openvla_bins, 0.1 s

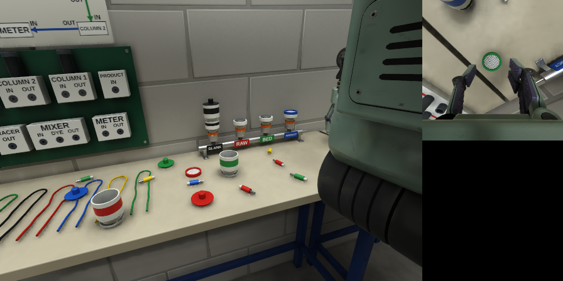R 486 -47 732, 7 93 35, -91 -9 41, 66. Base. Camera 316, -7 -93 -35

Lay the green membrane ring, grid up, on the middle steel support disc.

128 131 129 128 128 128 140 128 128 128
